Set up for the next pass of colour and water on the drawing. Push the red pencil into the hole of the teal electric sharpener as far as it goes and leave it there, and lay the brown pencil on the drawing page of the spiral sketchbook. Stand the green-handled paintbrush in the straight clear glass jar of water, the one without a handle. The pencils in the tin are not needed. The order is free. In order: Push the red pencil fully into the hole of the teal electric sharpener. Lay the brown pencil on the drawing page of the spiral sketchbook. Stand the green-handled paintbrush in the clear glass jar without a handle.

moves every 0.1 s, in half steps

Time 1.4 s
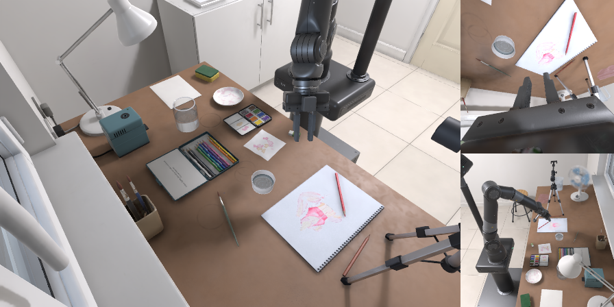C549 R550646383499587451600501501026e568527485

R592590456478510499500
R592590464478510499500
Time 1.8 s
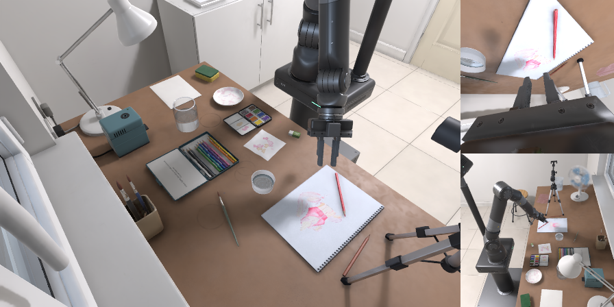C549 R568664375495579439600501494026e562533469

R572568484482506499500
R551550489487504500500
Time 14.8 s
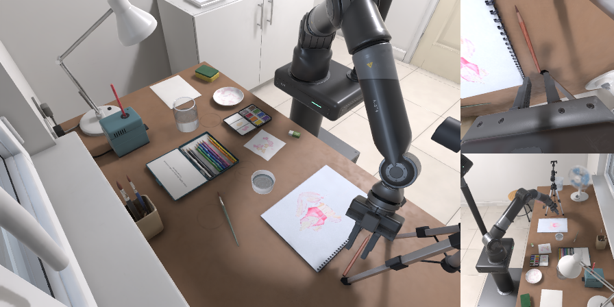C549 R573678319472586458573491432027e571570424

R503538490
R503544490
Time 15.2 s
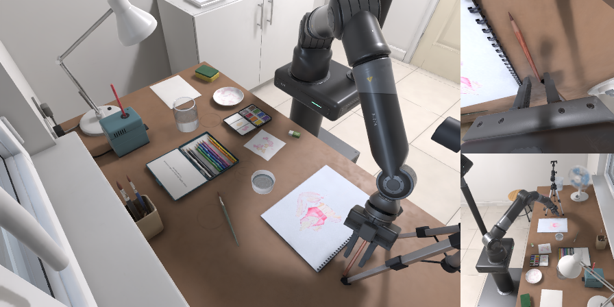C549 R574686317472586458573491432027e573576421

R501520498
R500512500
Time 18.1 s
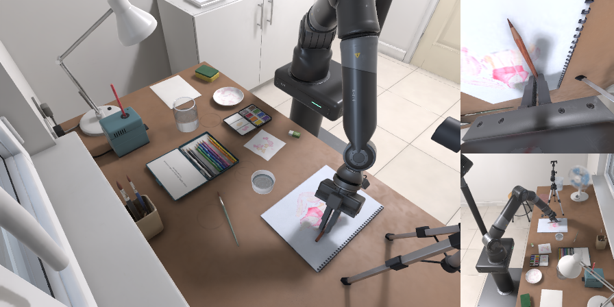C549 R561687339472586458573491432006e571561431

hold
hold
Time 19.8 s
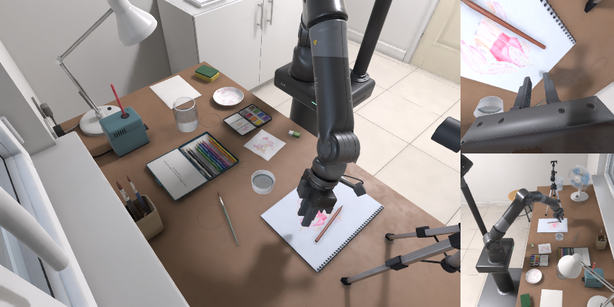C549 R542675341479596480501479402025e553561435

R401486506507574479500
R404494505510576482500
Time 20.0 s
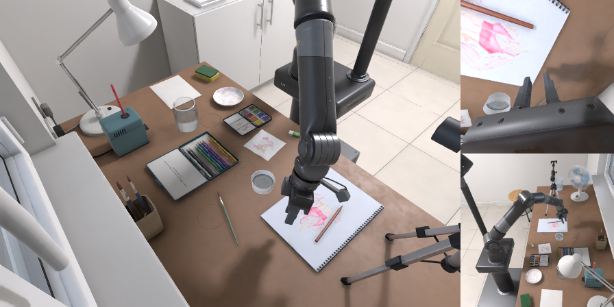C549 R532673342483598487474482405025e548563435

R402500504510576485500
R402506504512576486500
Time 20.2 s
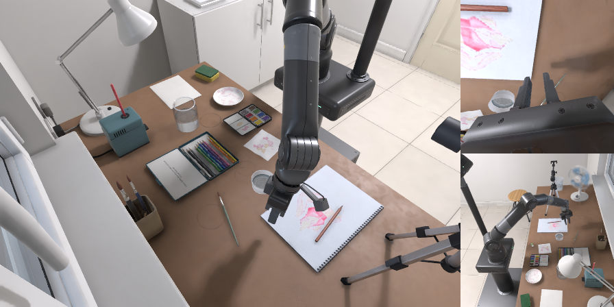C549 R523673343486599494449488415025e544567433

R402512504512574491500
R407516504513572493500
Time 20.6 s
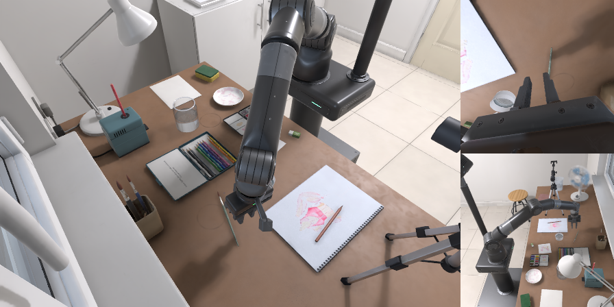C549 R504676344493599508414498449025e537580428

R458514502507536499500
R475510500504522500500
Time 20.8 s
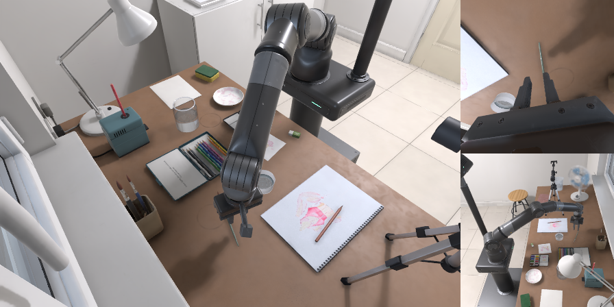C549 R499677344495599512408500462025e536585426

R487506500502510501500
R493502501500504500500
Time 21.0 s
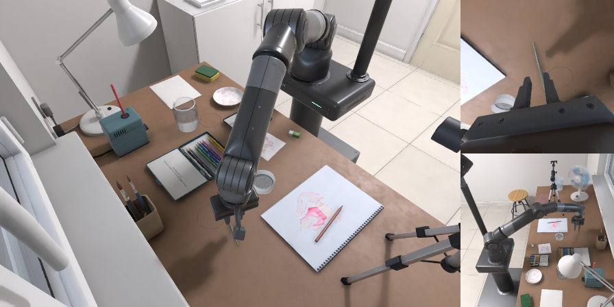C549 R498678344495599513406500466025e535587426

hold
R499500502
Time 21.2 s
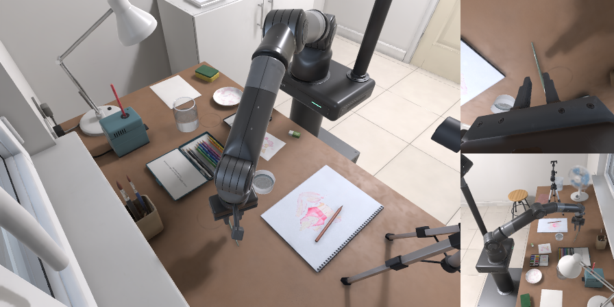C549 R497678344496599513406500467025e535587426

hold
R500500500
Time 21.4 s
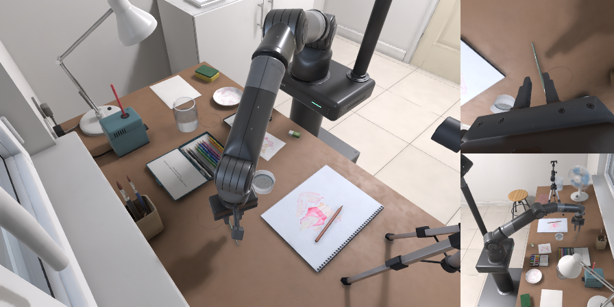C549 R498678344496599513406500467025e535587426

hold
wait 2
R498510499500502500500
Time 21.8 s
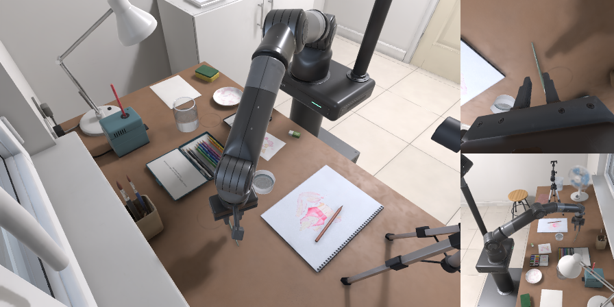C549 R498678344496599513406500467025e535587426

R496522498
R495538497
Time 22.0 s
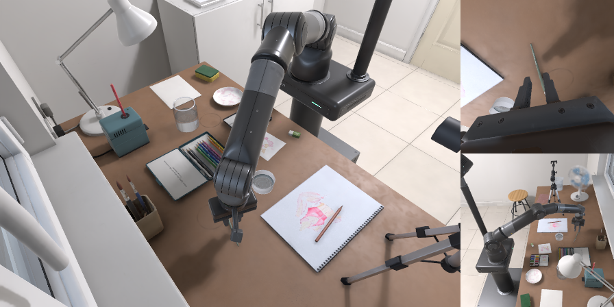C549 R497681344496599513405500467025e534589425

R493546496500502500500
R495544497
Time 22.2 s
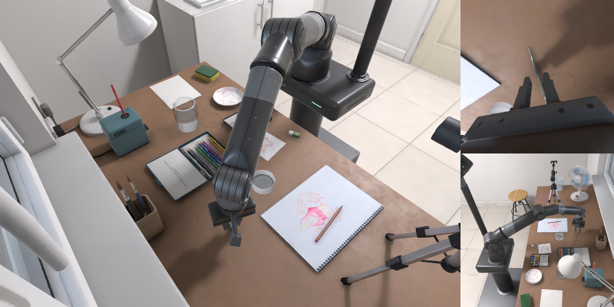C549 R496686344496599513405500468025e534592424

R498534499
R500518500
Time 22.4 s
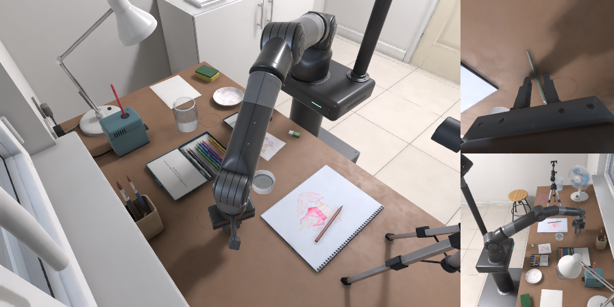C549 R496689344496599513405500468025e534594423

R500512500
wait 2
R500502500500500500475
hold
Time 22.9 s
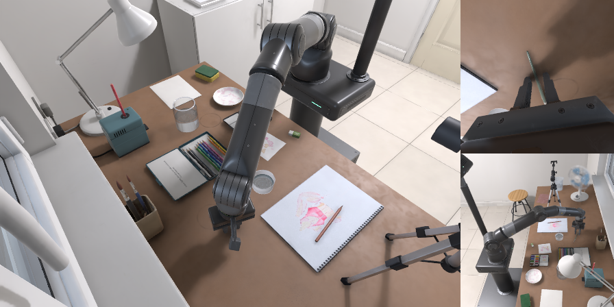C549 R496690344496599513405500468025e533595423

hold
hold
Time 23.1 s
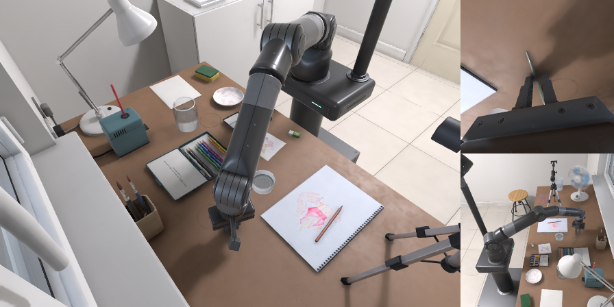C549 R496690344495599513405500468016e533595423

hold
hold
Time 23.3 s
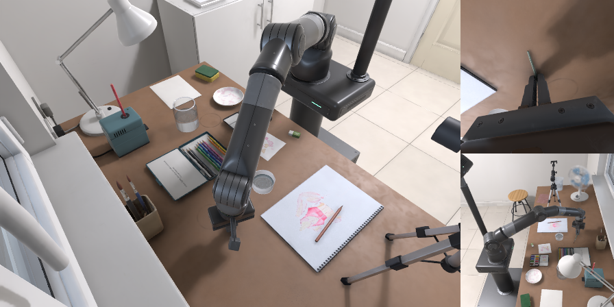C549 R496690344495599513405500468005e533595423

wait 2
R500500500
R500494500
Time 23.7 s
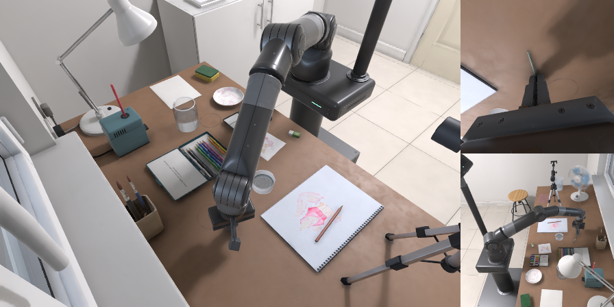C549 R496690344496599513405500468004e533595423

R495482504499504502500
R485464510497508505500
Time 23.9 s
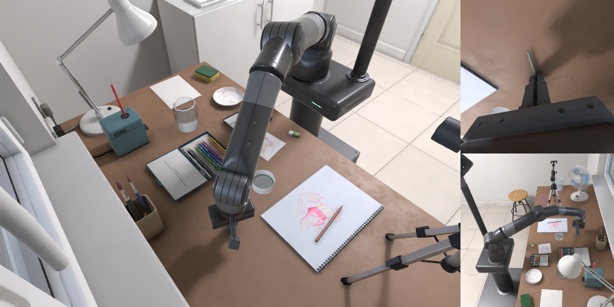C549 R496688344495599513405499470004e534594423

R469444520494514511500
R454430530491522516500
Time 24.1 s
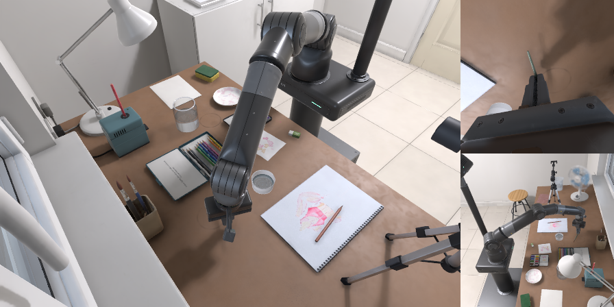C549 R492682346492599511403495475004e534589425

R439416542490530519500
R428412554485536524500
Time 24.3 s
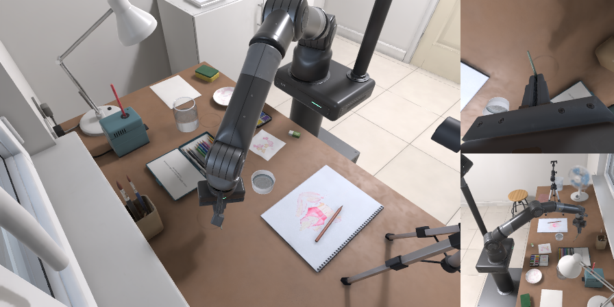C549 R486673351486599508402487486004e534581429

R419410565482540524500
R420414573479542525500
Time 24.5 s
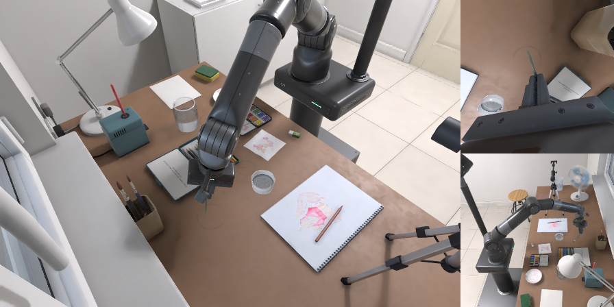C549 R478664358478597504403478501004e536571435

R419418579478542524500
R422422585476540523500
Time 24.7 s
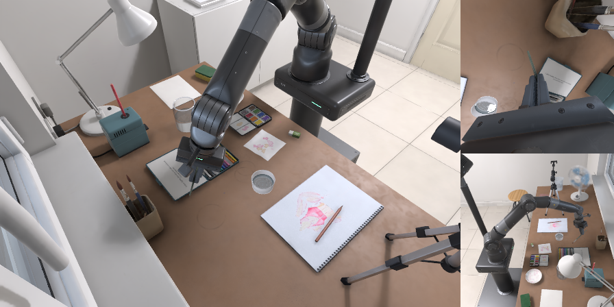C549 R470656366470595500406470518004e538562441

R425428592474540522500
R428434595472540521500
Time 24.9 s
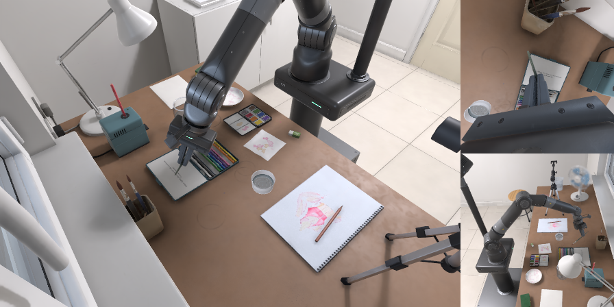C549 R463649375462592496412466533004e540554448

R431438602471538521500
R434440605469538520500
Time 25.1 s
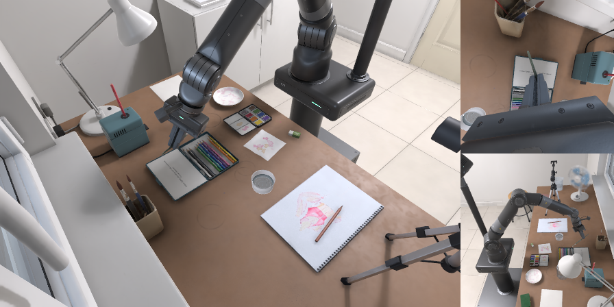C549 R456643386455589492420464548004e543547454

R438446610467536519500
R443450614465536518500
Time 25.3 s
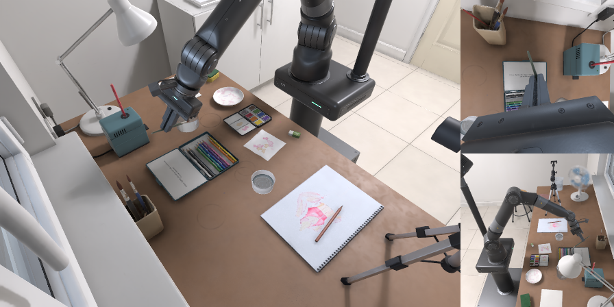C549 R450638397448584488429465562004e547542461

R449456620464534517500
R455460621464534517500
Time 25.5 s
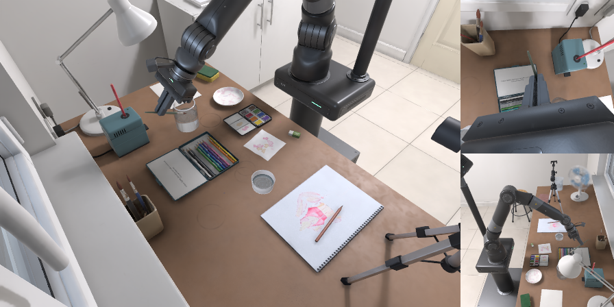C549 R445634409441579484439470574004e550537467

R463464623463532514500
R471468625461532513500
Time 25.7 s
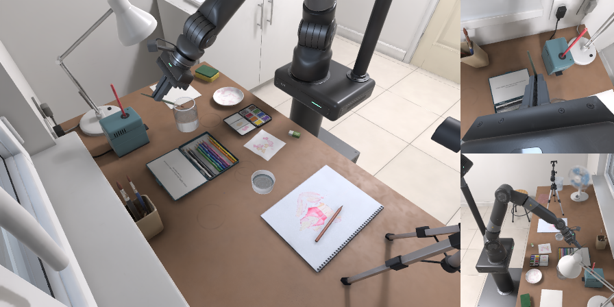C549 R442630422435574480449478583004e554534473

R476476624461528513500
R485488612464524512500
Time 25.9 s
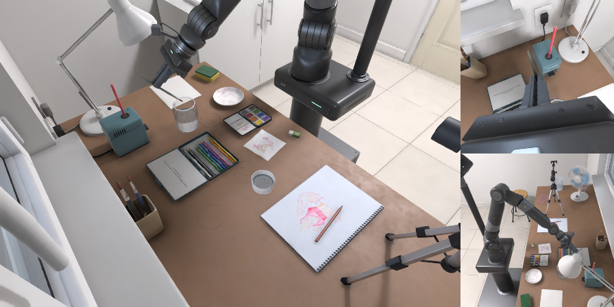C549 R440628434430568477458487590004e557531477

R490496595470520509500
R493504571477516506500
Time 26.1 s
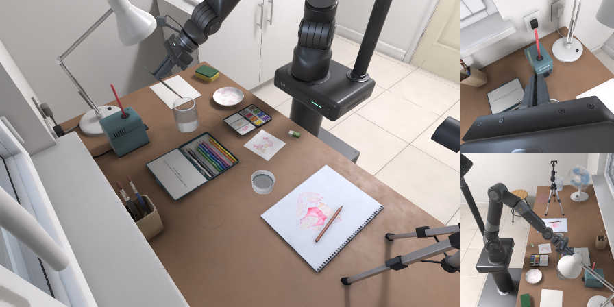C549 R440628443426563475465496593004e559530480

R496510546486510504500
R498510524492506502500
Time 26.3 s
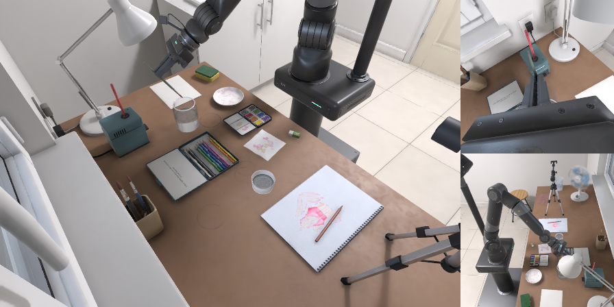C549 R440629447425561475467499595004e559529481

R501508507
R501506503
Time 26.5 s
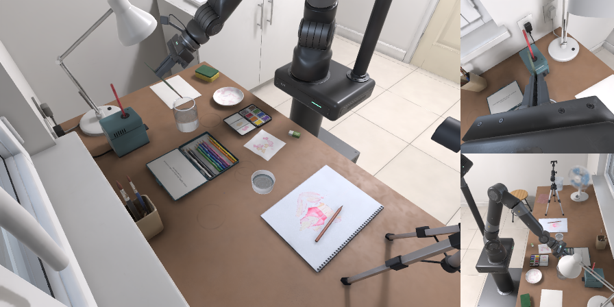C549 R440630448425561475468500595004e559529480

hold
hold
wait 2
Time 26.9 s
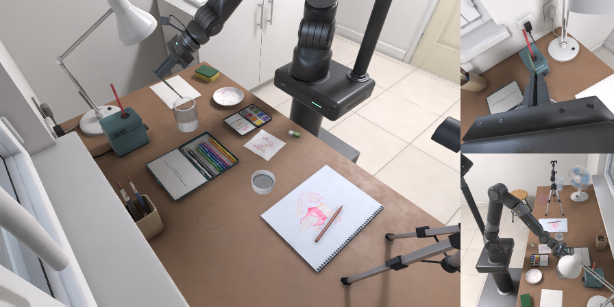C549 R440630448425561475468500595004e559530480

R502508501
R505520503
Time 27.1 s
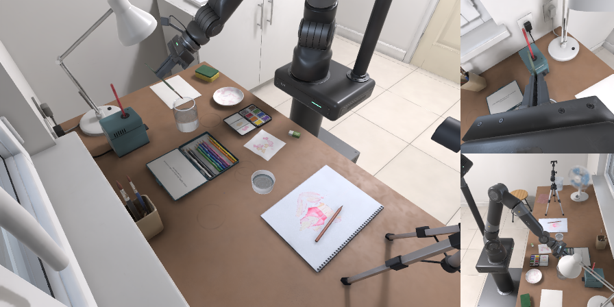C549 R440631448425561475468500595004e559530480

R510538503
R514552503
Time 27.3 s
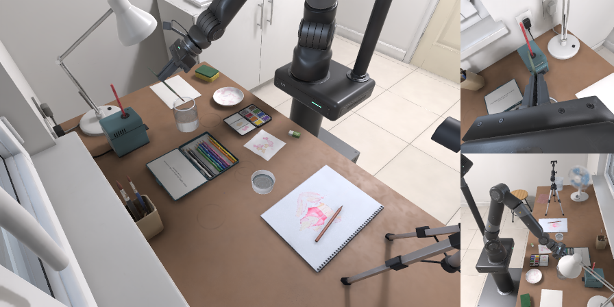C549 R441635448425561475468500595004e558531478

R518564505
R519568508
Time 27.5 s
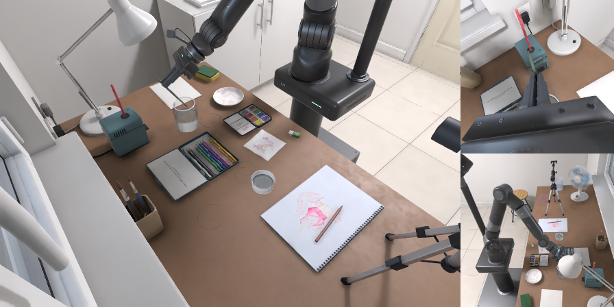C549 R443642449425561475468500595004e556533473

R519570508
R519566508
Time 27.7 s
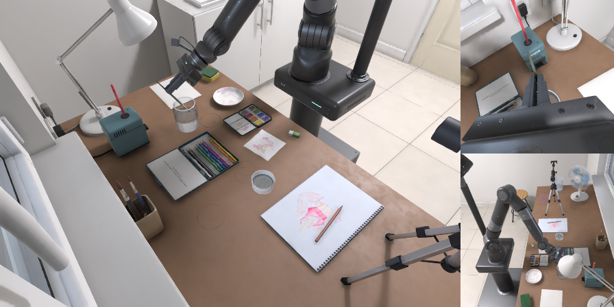C549 R444649449425561475468500595004e554535469

R518558505
R513548505
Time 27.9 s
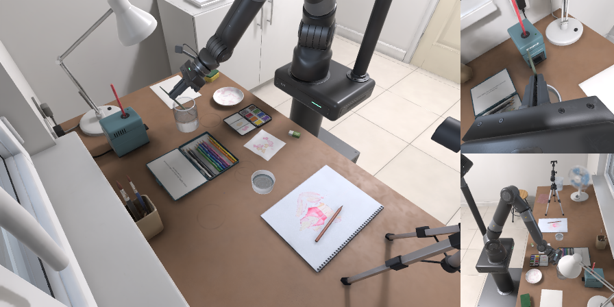C549 R446655450425561474468500595004e552538464

R510536503e489522467
R507526504
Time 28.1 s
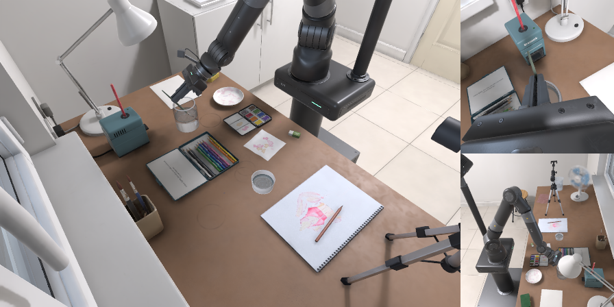C549 R447658450425561474468500595004e550541461

R506516501
R504510502500500500513
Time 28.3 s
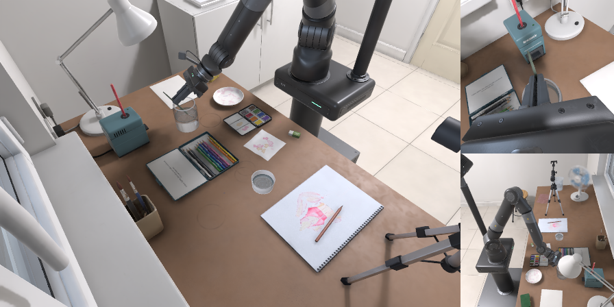C549 R448660450425561474468500595004e550542459

hold
hold
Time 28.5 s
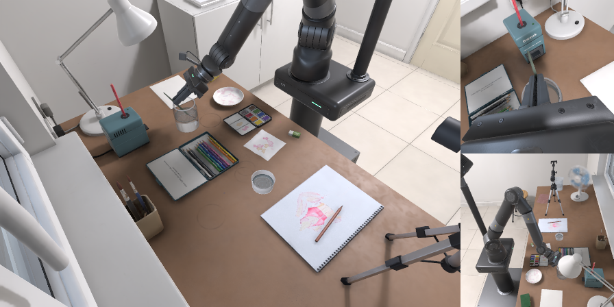C549 R448660450425561474468500595004e550542459

hold
hold
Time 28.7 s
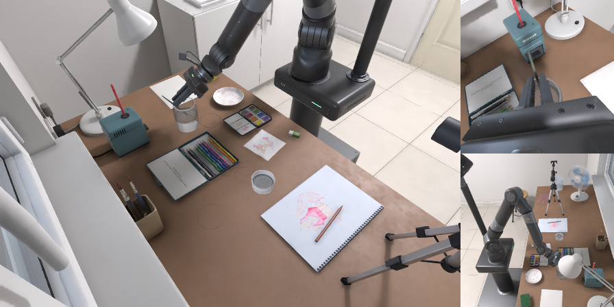C549 R448660450425561474468500595016e550542459

hold
hold
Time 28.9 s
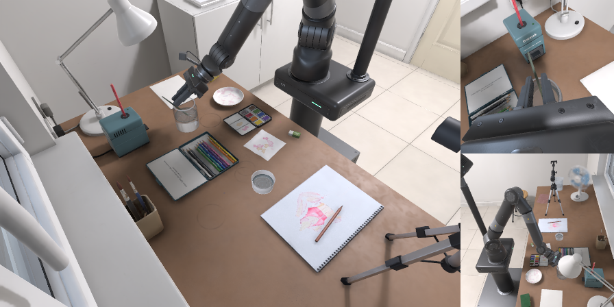C549 R448660450425561474468500595017e550542459

hold
R504494502
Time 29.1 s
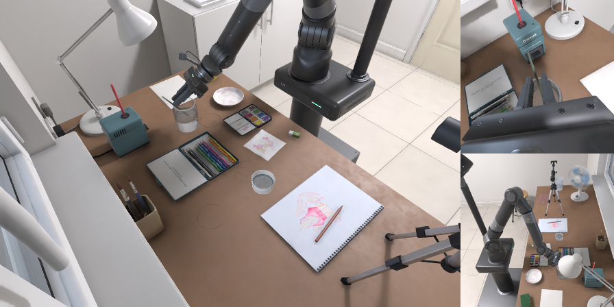C549 R448660450425561474468500595017e550542459

R510486503
R519472508
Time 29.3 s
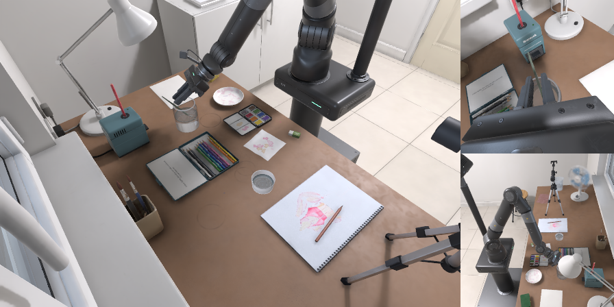C549 R449658451425561474468500595017e551541460

R527458508500500500540
R538442514500500500540
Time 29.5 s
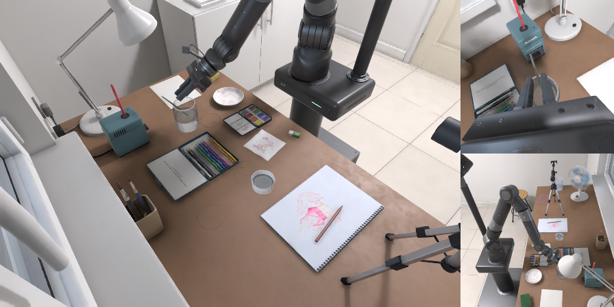C549 R452654452425561474468500595017e554538464

R546434516500500500540
R550434518500500500540
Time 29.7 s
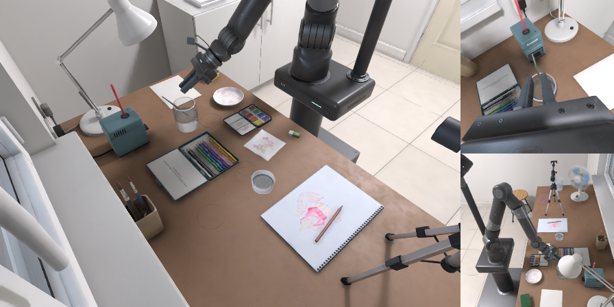C549 R457647453425561474468500595022e561533471

R546440516500500500540
R534454514500500500534
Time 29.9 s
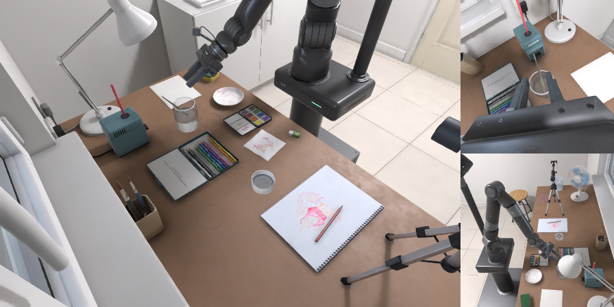C549 R461641455425560474468500595040e567528480

R522470510
R512488504
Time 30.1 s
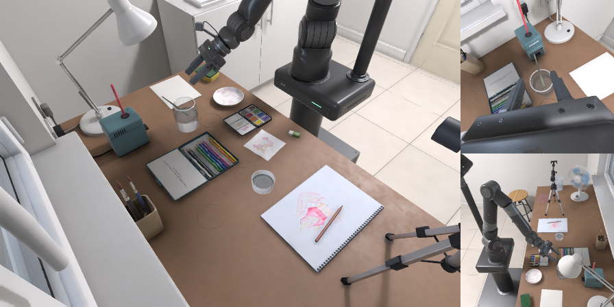C549 R463638456425561474468500595058e570526485

hold
hold
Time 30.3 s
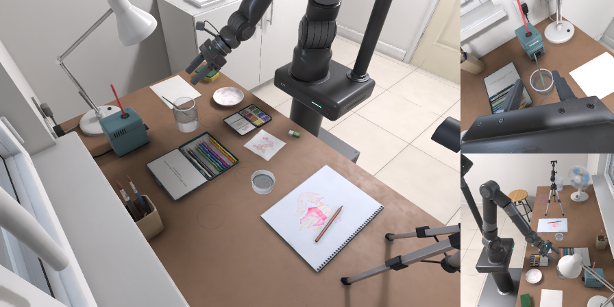C549 R464638456425561474468500595060e571526486

hold
hold
